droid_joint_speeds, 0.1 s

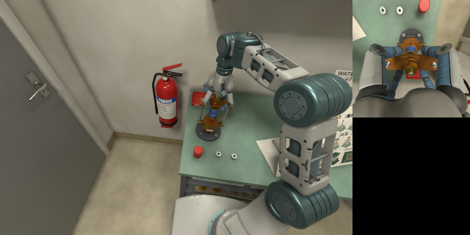R joints 54 -82 25 76 1 80 -18, 540 63 1048, 0 -1 -100, 72 70 -1, 71, tips 0 -44 158, 46 0 157, 0 46 157, -46 0 157. Torso joints 593. Base. Camera 16 173 1559, 62 8 -78, 13 -99 0

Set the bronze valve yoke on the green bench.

[0.00, 0.00, 0.00, 0.00, 0.00, 0.00, 0.00, 0.62, 0.000, 0.020, 0.000, -0.014, 0.000, 0.000, 0.000, -0.014, 0.000, 0.014, 0.000, 0.000, 0.000, 0.000, 0.000, 0.00]
